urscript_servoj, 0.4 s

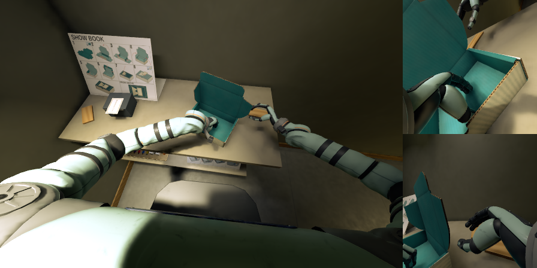R joints 29 60 -54 96 50 14 61, 509 -185 100, 22 87 -44, 96 -10 28, 29, tips 13 20 104, 18 60 106, 3 62 105. L joints 42 26 -58 99 43 -75 62, 447 -5 20, -1 -3 -100, -84 54 -1, 50, tips 13 -8 104, 18 -70 105, 3 -71 105. Torso joints 273. Base. Head 6 56. Camera 110 5 602, 47 5 -88, 10 -100 -1
servoj([0.5063, 1.0537, -0.9363, 1.6721, 0.8800, 0.2406, 1.0680]) # right
rq_move(163) # right
set_thumb([0.013, 0.020, 0.104]) # right
set_index([0.018, 0.060, 0.106]) # right
set_middle([0.003, 0.062, 0.105]) # right
servoj([0.7397, 0.4515, -1.0200, 1.7327, 0.7500, -1.3010, 1.0797]) # left
rq_move(97) # left
set_thumb([0.013, -0.008, 0.104]) # left
set_index([0.018, -0.070, 0.105]) # left
set_middle([0.003, -0.071, 0.105]) # left
set_torso([0.273])
set_base([0.000, 0.000, 0.0000])
set_head([0.0967, 0.9819])

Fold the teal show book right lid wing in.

servoj([0.3744, 0.8589, -0.5445, 1.7032, 1.0251, -0.3342, 1.2123]) # right
rq_move(153) # right
set_thumb([0.013, 0.017, 0.104]) # right
set_index([0.018, 0.061, 0.106]) # right
servoj([0.7358, 0.4498, -1.0458, 1.6793, 0.7264, -1.2405, 1.0191]) # left
rq_move(95) # left
set_base([0.000, 0.000, 0.0001])
